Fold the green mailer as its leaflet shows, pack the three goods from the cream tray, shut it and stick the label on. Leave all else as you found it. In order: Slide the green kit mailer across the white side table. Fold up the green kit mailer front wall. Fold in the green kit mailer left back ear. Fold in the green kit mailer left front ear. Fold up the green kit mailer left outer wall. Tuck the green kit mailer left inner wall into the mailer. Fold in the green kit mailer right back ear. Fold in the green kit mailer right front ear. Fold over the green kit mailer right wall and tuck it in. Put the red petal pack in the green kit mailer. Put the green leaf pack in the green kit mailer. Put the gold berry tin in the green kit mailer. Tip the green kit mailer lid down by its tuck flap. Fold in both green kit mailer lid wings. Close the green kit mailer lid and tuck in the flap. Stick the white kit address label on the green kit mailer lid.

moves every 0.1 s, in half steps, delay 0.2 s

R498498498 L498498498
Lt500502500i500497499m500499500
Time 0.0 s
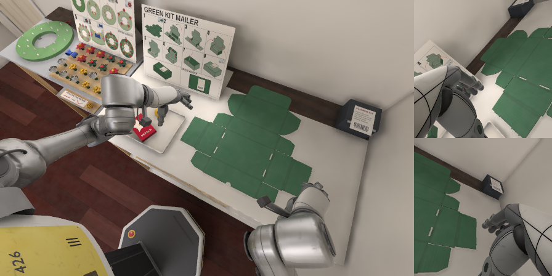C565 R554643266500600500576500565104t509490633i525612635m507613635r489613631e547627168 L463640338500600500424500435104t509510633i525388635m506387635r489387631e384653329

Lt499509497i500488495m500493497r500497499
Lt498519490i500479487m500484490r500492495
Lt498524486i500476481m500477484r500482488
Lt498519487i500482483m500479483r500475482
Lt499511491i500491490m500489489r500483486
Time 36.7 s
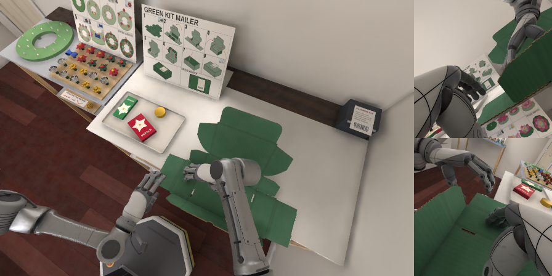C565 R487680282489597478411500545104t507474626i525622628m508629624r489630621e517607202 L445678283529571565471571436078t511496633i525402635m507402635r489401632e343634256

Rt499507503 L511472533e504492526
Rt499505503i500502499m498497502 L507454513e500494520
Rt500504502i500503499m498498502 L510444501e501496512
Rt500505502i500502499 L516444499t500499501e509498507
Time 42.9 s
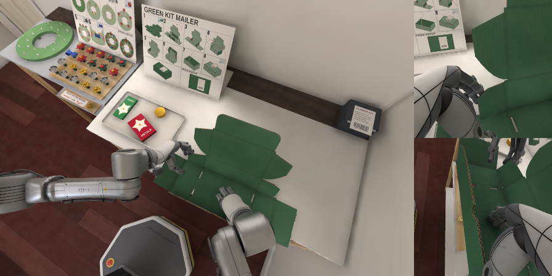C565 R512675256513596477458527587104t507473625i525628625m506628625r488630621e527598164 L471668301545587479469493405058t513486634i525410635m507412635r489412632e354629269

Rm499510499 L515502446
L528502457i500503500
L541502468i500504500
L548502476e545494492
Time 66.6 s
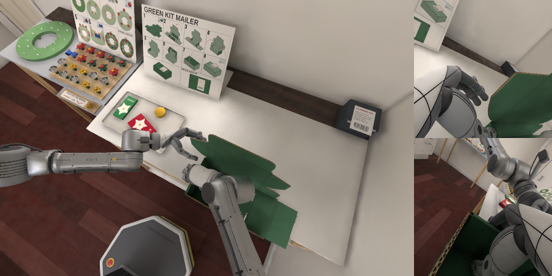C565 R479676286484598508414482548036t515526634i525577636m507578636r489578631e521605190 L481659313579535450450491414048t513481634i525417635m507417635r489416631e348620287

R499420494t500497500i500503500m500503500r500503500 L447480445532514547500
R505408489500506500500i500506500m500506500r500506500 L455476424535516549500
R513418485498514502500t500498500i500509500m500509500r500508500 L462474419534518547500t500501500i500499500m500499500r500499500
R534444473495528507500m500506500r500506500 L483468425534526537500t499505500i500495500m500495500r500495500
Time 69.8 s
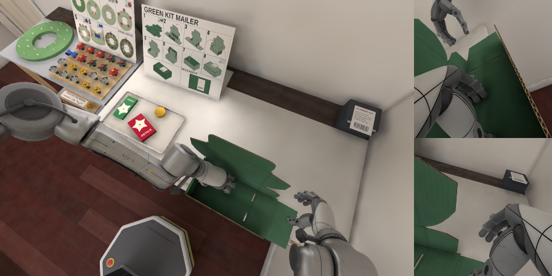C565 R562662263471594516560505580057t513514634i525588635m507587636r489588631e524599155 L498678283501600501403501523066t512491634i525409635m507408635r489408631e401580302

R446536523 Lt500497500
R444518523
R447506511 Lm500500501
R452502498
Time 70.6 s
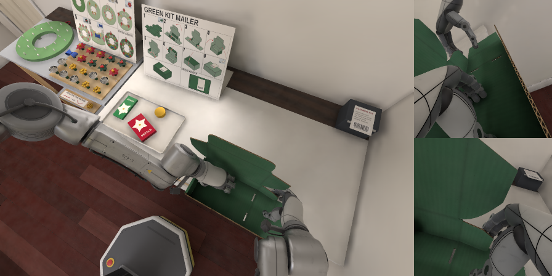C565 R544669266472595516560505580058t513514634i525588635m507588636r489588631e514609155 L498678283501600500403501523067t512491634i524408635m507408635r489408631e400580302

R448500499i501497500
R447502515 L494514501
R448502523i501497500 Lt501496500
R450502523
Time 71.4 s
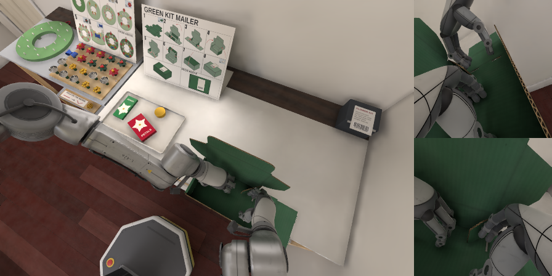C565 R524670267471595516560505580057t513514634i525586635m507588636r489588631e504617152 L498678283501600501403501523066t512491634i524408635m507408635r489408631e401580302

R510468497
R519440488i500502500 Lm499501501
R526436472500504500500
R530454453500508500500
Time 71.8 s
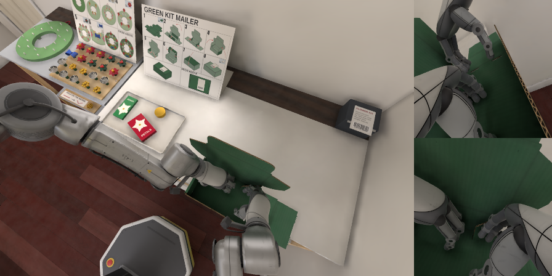C565 R522667268471594516559505580057t513514634i525586636m507588636r489588631e503618153 L498678283501600500403501523066t512490634i524408635m507408635r489408631e401580302

R534474433500514500500i500501499
R535490419500516500500
R531506421500516500500 Lt501494501
R526520435498514500500
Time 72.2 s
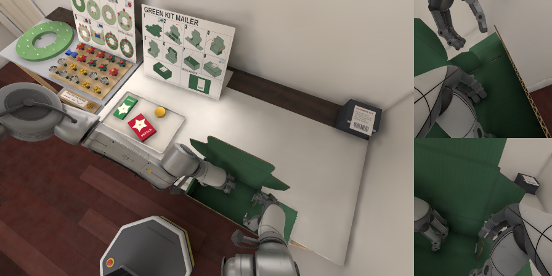C565 R528657259473595518564504577058t513514634i525588636m507588636r489588631e506612144 L498678283501600500403501523066t512491634i524408635m506408635r489408631e401580302

R516540460498510500500
R509556487500508498500
R509550511500508498500
R513532529500508498500 Lt501494500m500502500
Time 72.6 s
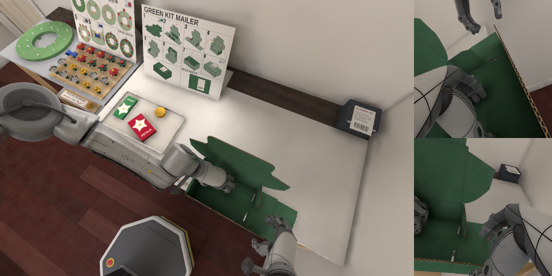C565 R534661245474594520572504570058t513514634i525588635m507588636r489588631e501610133 L498677283501600501403501523066t512490634i524408635m506408636r489408631e401580302

R516516541498508500500 L496514500498498498500
R515506549498508500500
R503502552500508498500
R486500549
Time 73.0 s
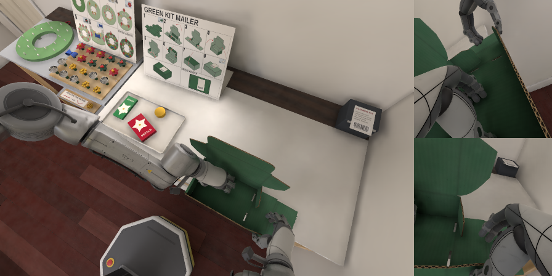C565 R537669250476595521575505565059t512513634i525588635m507588636r489588631e498616140 L498678283501600500403501523066t512490634i524408635m507408635r489408631e401580302

R468498541500498498500t500503501 Lt501494499
R457500532500494500500
R452500528502494500500t500503500
R452500526502494500500 Lt501493500
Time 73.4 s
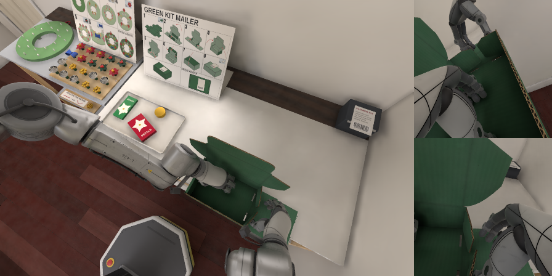C565 R535670260477595522577504564059t512513634i525588635m507588636r489588631e497620149 L498678283501600500403501523066t512490634i524408635m507408635r489408631e401580302

R452502524500494500500 Li501500500
R456502522i500499501
R471502513500498500500t500498500 Lm499502501
R490494503 Lt501492501
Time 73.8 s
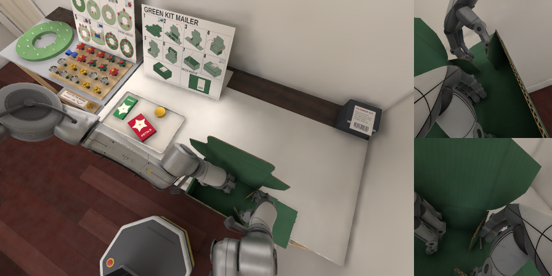C565 R526670266476595521574504567055t513517634i525588635m507588636r489588631e494623153 L498678283501600500403501523067t512491633i525408635m507408635r489408631e400580302

R510466495500494500500t500498500
R525436490500490502500t500497500
R544432478500488502500
R559442468500484502500i500501499e577436467
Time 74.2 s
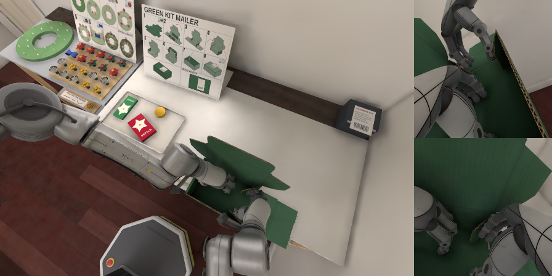C565 R524666267475595520572504570056t513516634i525587636m507588636r489588631e497621152 L498678283501600500403501523066t512490634i525408635m506408635r489408631e401580302

R577456459500480500500e583422460
R582468454500480500500t500501500
R555480469500488502500
R519490488 Lt501492500
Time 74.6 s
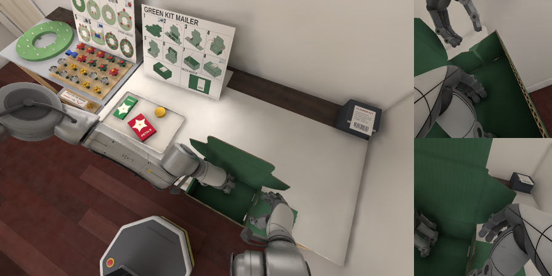C565 R535656260473595517564504577058t512513634i525587635m507588636r489588631e509611146 L498678283501600500403501523066t512490634i525408635m506408635r489408631e401580303

hold
R498500500
hold
R501504488502506500500t500497500i500502501m500503500r500503500 Lt501492500
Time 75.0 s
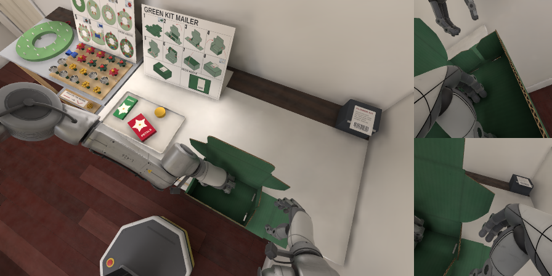C565 R542653256471594516559505580057t513514634i525588635m507588636r489588631e515604143 L498678283501600500403501523066t512490634i525408635m506408635r489408631e401580303

R503510464510526499500t499494500i500506501m500506500r500506500 Lm500503500
R505514441516542499500t499493500i500506500m500507500r500507500
R506516431518548500500 L494514499
R506518431518548500500
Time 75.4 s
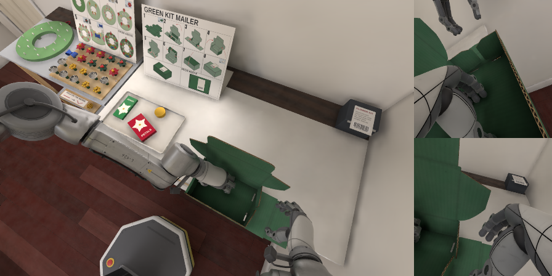C565 R543655251473593524569501572066t512510634i525592636m507592636r488592631e505609136 L498678283501600500403501523066t512491634i525408635m506408635r489408631e401580303

R506520435518548498500 Lt501491500
R506522437518548498500
R506524439518548498500
R507528443518550500500
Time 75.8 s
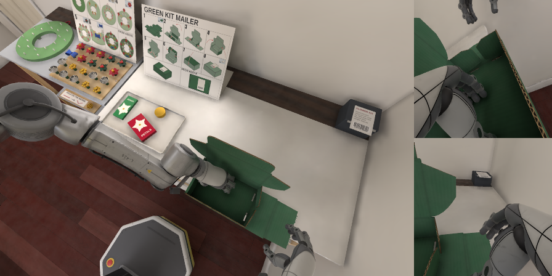C565 R545657239484590541588494548071t511507634i525594635m507595636r488596631e486618130 L498678283501600500403501523066t512490634i525408635m506408635r489408631e401580303

R509536449518550500500
R510544457516550499500e391536556
R511550465516548499500e409528562 Lm500504500
R514556473518548498500e415528582
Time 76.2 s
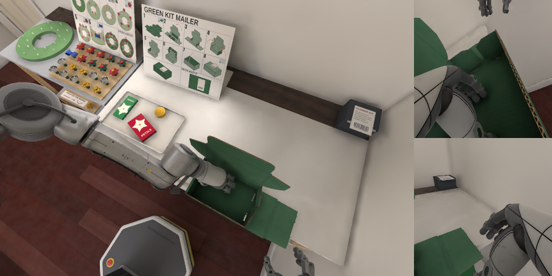C565 R548663227501583556599490513072t511507634i525594635m507595636r488596631e458628135 L498678283501600500403501523066t512490634i525408635m507407635r489408631e401580303

R514560477518550498500e419528604
R513562487518548500500t501503500i500497500m500497500r500497500e436522610
R510562503520540504500t501506500i500495500m500495500r500495500e459516606
R510556521523532506500i500495500m500495500r500495500e481512598
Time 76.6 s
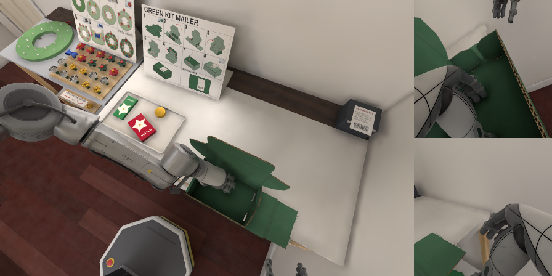C565 R552674221523575562597491476072t511507634i525594635m507595636r488596631e441634151 L498678283501600500403501523065t512490634i525408635m507408635r489408631e401580302

R514544539519526506500i500498500m500499500r500496500e498508589
R517526551514522505500t501511499i500493500m500497499r500498500e511506575
R517502551509518505500t500499500i500499500m500499500e517504557
R516480541502510502500t500498500m500499500e522504524 Lt501492501m499504501
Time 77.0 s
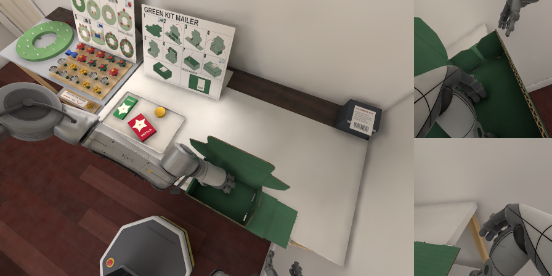C565 R555686224535566566588500453061t512513634i525589635m507590636r489590631e436636170 L498678283501600500403501523065t512489634i525408635m507408635r489408631e401580302

R512460525498496496500e531502469
R507448513497482492500e542500428
R505446512497470492500 Lt501493500
R503448516495466490500t500499500 Lm501503500
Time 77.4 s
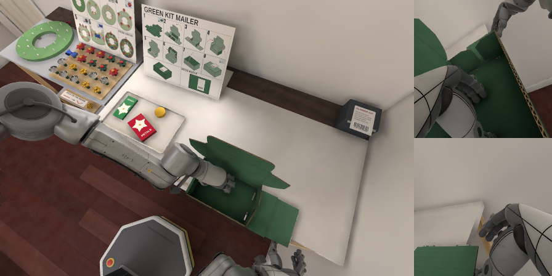C565 R559682233539565565585502447059t513514634i525588635m507589635r489589631e441637173 L498677283501600500403501523065t512489634i525408635m506409636r489408631e401580302

R502448518495464490500
R496450522495462494500
R490450525496462498500 Lm501502500
R488452527496462498500t500501500
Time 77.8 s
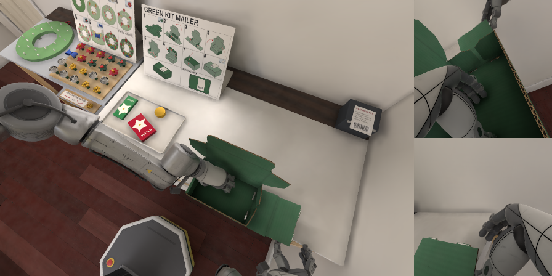C565 R559672236528565571595494468061t512512634i525588635m507589635r489589631e452635156 L498677283501600500403501522064t512489634i525408635m506410635r489408631e401580302

R487452529496462500500 Lt501494499m501501500
R481454532496468504500t500502500
R469460535493478511500 Lm501500500
R459466538489488515500 Lt501495500
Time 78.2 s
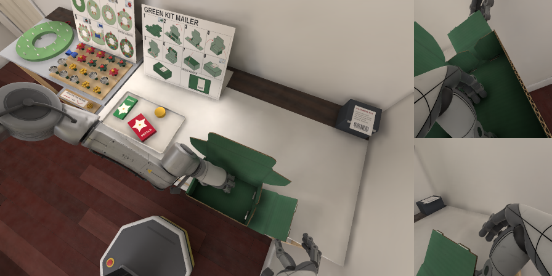C565 R557662242509567574600492495061t512512634i525588635m507589635r489589631e470628139 L498678283500600500403500522063t512489634i525408635m506410635r489408631e401580302

R453470538486496519500t500501501 Li499500500m501499501
R453476534486502521500
R457488530486508523500 Lm500499501
R458500526486514523500 Lt501495501m500498501
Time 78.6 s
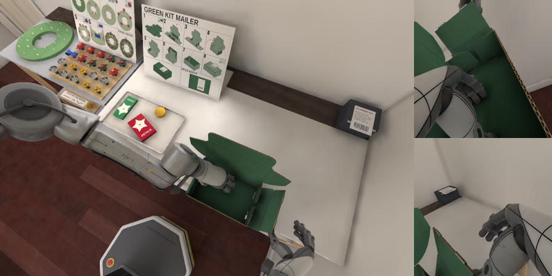C565 R548655249495572569600502505059t513514634i525588635m507589635r489589631e483622136 L498678283501600500403501522064t512489633i525408635m507410635r489408631e401580303

R460506524486520525500
R460510522484522528500t500502499i500497500m500497500r500497500 Lm500497501
R460512522484522526500t501503499i500495500m500495500r500495500 Lt501496500
R462516522484522524500i500498500m500499500e496520563 Lt501496500m500497501
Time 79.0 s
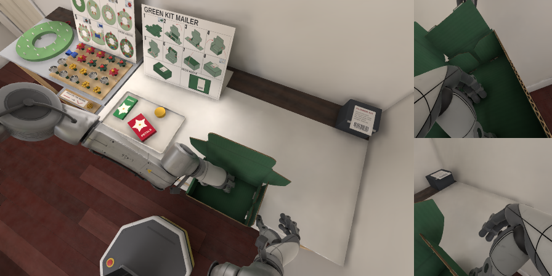C565 R539655255489577563598520494058t513515635i525588635m507589635r489589631e484625144 L498678283501600500403501523063t512489634i524408635m507410635r489408631e401580303

R462520520484524524500t500507499i500494499m500497499e494518565 Lt501497500
R462524520482524524500t499494501i500499500m500498500 Lm500496501
R464526519482524522500t498491501 Lt500497501
R469524515484522518500t498487502 Lm500495501
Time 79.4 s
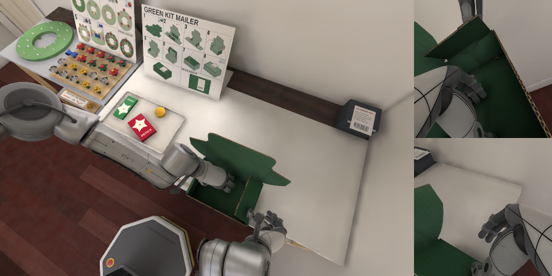C565 R532658258485581557590535475044t515525633i525584635m507586635r489585631e483629156 L498678283501600501403501523063t512489634i524408635m507410635r489408631e401580303

R483514508489512509500t498491501
Lm500495501
Lt500499500
Rt500501500
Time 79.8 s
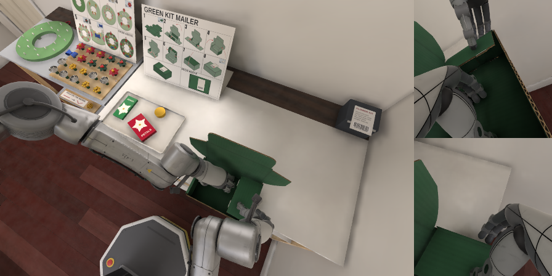C565 R526662261482584551580543459053t513515634i525583635m507584635r489584631e480632167 L498678283501600500403500523063t512488634i524408635m507409635r489408631e401579302

R498504502497500494500t501503500i500497500m500497500r500497500 Lt500499500m500495501
R497508506493498485500t501506500 Lt500499500
R495512509486498475500
R497514510483498469500t501506500
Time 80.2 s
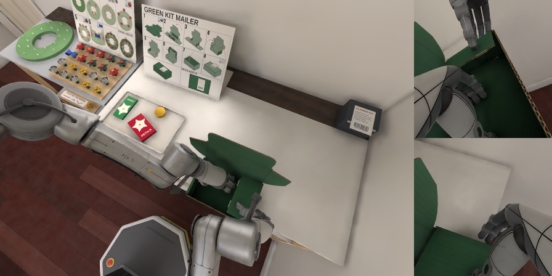C565 R526662261483585550581541458054t512513634i525583635m507583635r489584631e480632168 L498678283501600500403501523064t512489634i524408635m506409635r489408631e401580303

R495514512485496469500t500504499i500498500m500499500 Lt500500501m500494501
R495514511485496469500t501516497i500492499m500495499e509498513
R497516508486496473500t501510498i500494499m500496499r500493500 Lt500501500
R501518506490498481500t500506500r500492500
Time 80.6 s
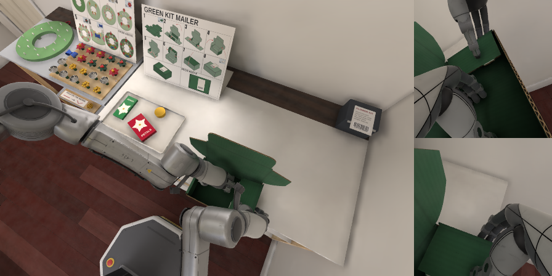C565 R526666263501592539589517457045t513519634i525579635m507580635r489582631e481632171 L498678283501600500403501523064t512489634i524408635m506408635r489408631e401580302

R501520506493500489500t499503500i500496500m500497500r500492500
R501520506493500491500t499502500r500499500 Lt500501500m501496501
R500520504493500491500t499503500i500496500m500497500r500499500
R500518504495500488500t499501500i500497500 Lm501497501
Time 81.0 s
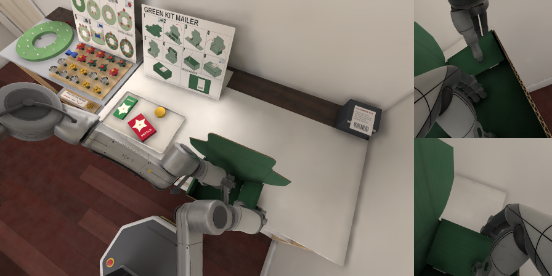C565 R526669263512594532590503457035t514525633i525576635m507577635r489575632e481632172 L498678283501600500403501523065t512489634i524408635m506407635r489408631e401580302

R498516504495498486500t498500500i500498500m500499500
R498516504495500486500t498498500i500499500r500499500
R498516504495500490500t499505499i499495499m500499500r500498499
R500510500497500494500t499511498i499493498m500497499r500497499
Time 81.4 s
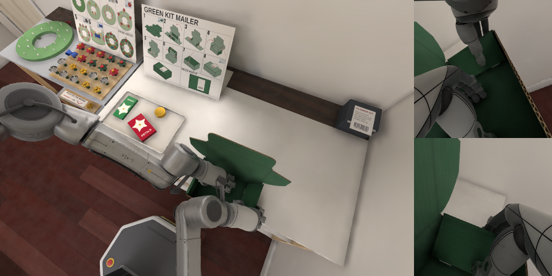C565 R527672264520594528590493458033t514525634i525574635m507575635r489575632e481632174 L498678283501600500403501522065t512489634i524408635m507408635r489408631e401580302

R502504498t500513498i499491498m500495499 Lm500497501
R502504496t499512498i499490498m500494499
R502504496t499510498i499490498m500494499
R499504494t498511497i499489497m500494499r500499500
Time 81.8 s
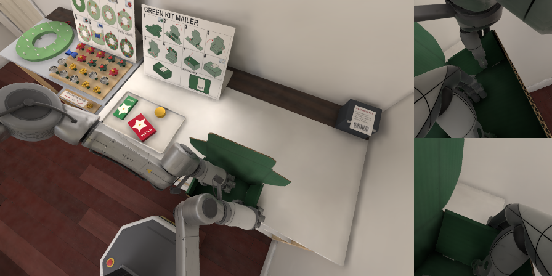C565 R527674264525593526590488458026t515530633i525572635m507572634r489572631e481632175 L498678283501600500403501522065t512490634i524408635m507408635r489408631e401580302

R501502494500500504500t498513496i499489497 Lt500501501
R503502494505500514500t498515496i499488497m499494499r500499500
R507500493508500521500t498516496r500499500e509496487 Lm500498501
R507500493510500523500t499519495i499488497m500494499r500498500e511496487
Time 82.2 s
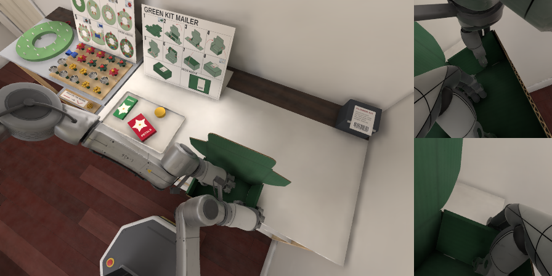C565 R528674264524594526590489458022t516532633i525569635m507569634r489571631e481632174 L498678283501600500403501523065t512489634i524408635m507408635r489408631e401580302

R507498493510500523500t499522493i498488497m500494498
R507498493510500523500t499525492m500494498r500498500 Lt500502500
R507498493510500523500t500526491i498488496m500494498r500498500
R507496493510500523500t500528490r500498500
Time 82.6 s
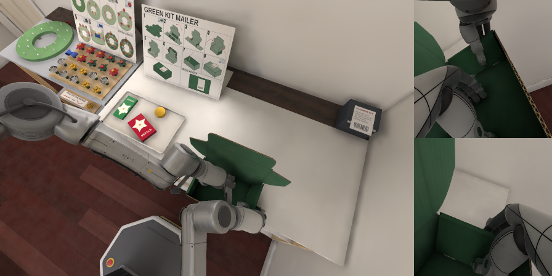C565 R529674263509594533590507457020t515530634i525566634m507566634r489569631e482632171 L498677283501600500403501523065t512489634i524408635m506408636r489408631e401580302

R507496493510500521500t500528489i499488496m500493498r500498500
Rt499527490i499488496m499493498r500498499
R500496498500500498500t498525491i498488496m499492498r500497499
R496498500493500485500t497520492i498487495m499492497
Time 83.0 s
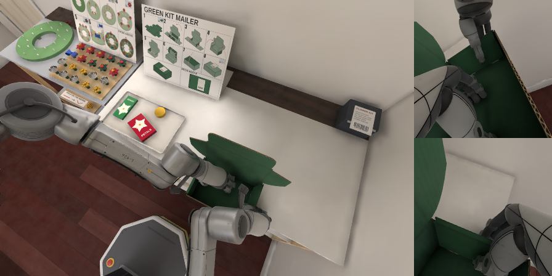C565 R530674262493591541587526459007t517539632i525561633m507563633r489566631e483631169 L498678283501600500403501523065t512490634i524408635m507408635r489408631e401580302

R494500501488500477500t497519492i498488495r500499500e503500512
R494504501487500473500t496520491i498487495r500499500
R494506501487500471500t497523490i498486494m500492497r500499500
R494506501487500471500t496523490
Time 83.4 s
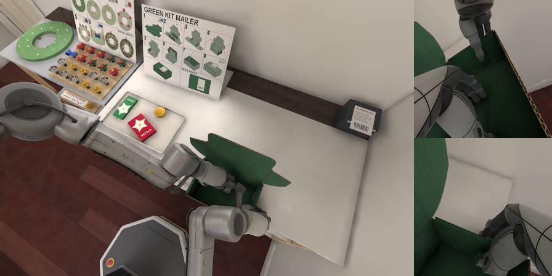C565 R530674262501593536589515458005t517541632i525561634m506562634r489564630e482632170 L498678283501600500403501523065t512490634i524408635m507408635r489408631e401580302

R494510501485500471500t496524490i498483493m500491496r500499500
R496512500486500473500t496524490r500499500
R496512500490500477500t495523490m499491496r500499500e503500516 Lm500498500
R498512500495500486500t495523490r500499500
